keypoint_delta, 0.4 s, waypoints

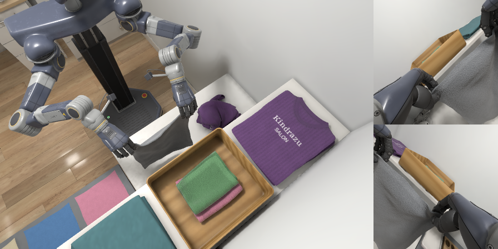R -221 856 244, 26 94 -21, 73 -34 -59, 0, tips 16 44 122, 22 57 126, 4 56 125, -13 50 122, -28 52 109. L -17 856 388, 12 94 -31, -33 33 88, 0, tips 15 -43 122, 21 -58 125, 4 -57 124, -13 -54 121, -28 -56 109. Base. Camera 1286, 0 93 37, 100 0 0

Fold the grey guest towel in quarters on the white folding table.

R498540500493502506494504506t501514494i498487495m500495498r500500500l500500500 L499541504496501508496503508t502487494i499509497m499504499r500499500l500500500 B500500500
